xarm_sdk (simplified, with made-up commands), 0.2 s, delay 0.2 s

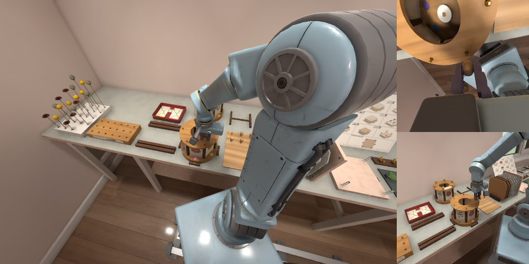R 365 26 993, 0 0 -100, -50 -87 0, 17. Base. Head -18 49. Camera 15 160 1457, 63 -20 -75, -31 -95 0
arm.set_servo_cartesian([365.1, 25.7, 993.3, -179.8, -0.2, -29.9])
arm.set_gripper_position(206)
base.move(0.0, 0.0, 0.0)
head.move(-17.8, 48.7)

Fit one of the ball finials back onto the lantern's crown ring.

arm.set_servo_cartesian([366.1, 25.4, 979.8, -179.8, -0.2, -29.9])
arm.set_gripper_position(2)
base.move(0.0, 0.1, 0.0)
